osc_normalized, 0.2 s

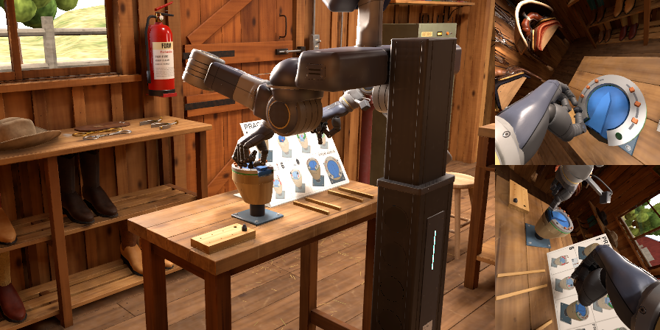R 369 -245 1018, 25 0 -97, 63 76 16, 0, tips 21 44 80, 17 48 125, 7 44 74, -10 40 66, -22 39 60. L 407 39 970, 0 -1 -100, -59 -81 1, 7, tips 18 -31 107, 18 -63 108, 6 -43 74, -10 -40 66, -21 -39 60. Base. Camera -748 1137 1394, 71 -66 -25, -69 -73 -1

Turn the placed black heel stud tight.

[0.000, 0.000, 0.000, 0.000, 0.000, 0.000, 1.00, 0.000, 0.000, 0.000, 0.000, 0.000, 0.000, 0.000, 0.000, 0.000, 0.000, 0.000, 0.000, 0.000, 0.000, 0.000, -0.003, 0.001, 0.000, 0.005, 0.000, -0.074, 0.92, 0.000, 0.011, 0.000, 0.001, 0.006, 0.000, 0.000, 0.000, 0.000, 0.000, 0.000, 0.000, 0.000, 0.000, 0.000, 0.000, 0.000, 0.000]
